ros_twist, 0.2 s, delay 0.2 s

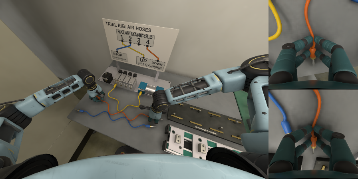R 318 -125 16, 0 0 -100, 97 -23 0, 1, tips 18 -9 132, 19 8 132, -19 13 130, -19 -11 129. L 467 239 16, -1 0 -100, -75 66 0, 1, tips 18 9 132, 19 -8 132, -19 -13 130, -19 10 130. Base. Head -2 54. Camera 125 -2 587, 59 -2 -81, -3 -100 0

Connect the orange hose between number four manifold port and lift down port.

right_twist: {linear: {x: 0.020, y: -0.007, z: 0.112}, angular: {x: 0.00, y: 0.00, z: 0.04}}
right_gripper: {position: 0.000}
right_thumb: {thumb_x: 0.000, thumb_y: 0.000, thumb_z: 0.000}
right_index: {index_x: 0.000, index_y: 0.000, index_z: 0.000}
right_middle: {middle_x: 0.000, middle_y: 0.000, middle_z: 0.000}
right_ring: {ring_x: 0.000, ring_y: 0.000, ring_z: 0.000}
left_twist: {linear: {x: 0.000, y: -0.025, z: 0.112}, angular: {x: 0.00, y: 0.00, z: -0.05}}
left_gripper: {position: 0.000}
left_thumb: {thumb_x: 0.000, thumb_y: 0.000, thumb_z: 0.000}
left_index: {index_x: 0.000, index_y: 0.000, index_z: 0.000}
left_middle: {middle_x: 0.000, middle_y: 0.000, middle_z: 0.000}
left_ring: {ring_x: 0.000, ring_y: 0.000, ring_z: 0.000}
cmd_vel: {linear: {x: 0.000, y: 0.000}, angular: {z: 0.00}}
head: {pan: 0.00, tilt: 0.00}
